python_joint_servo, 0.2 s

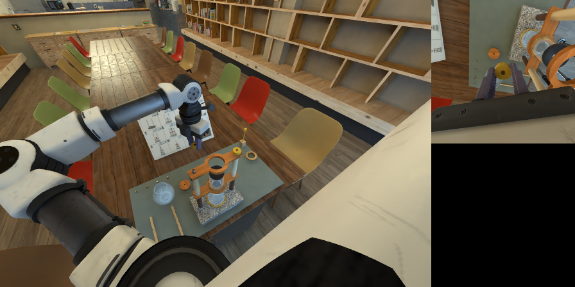R joints -34 102 79 117 74 94 -18, 619 -185 1046, 0 0 -100, -92 -39 0, 27. Torso joints 672. Base. Head -32 46. Camera 238 -43 1465, 59 -37 -72, -53 -85 0
arm.servo_j([-0.596, 1.788, 1.385, 2.040, 1.296, 1.636, -0.307])
arm.gripper.move(0.027)
torso.move(0.672)
base.move(0.000, 0.000, 0.000)
head.move(-0.557, 0.806)

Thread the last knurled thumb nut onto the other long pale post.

arm.servo_j([-0.657, 1.839, 1.316, 2.111, 1.213, 1.645, -0.501])
arm.gripper.move(0.000)
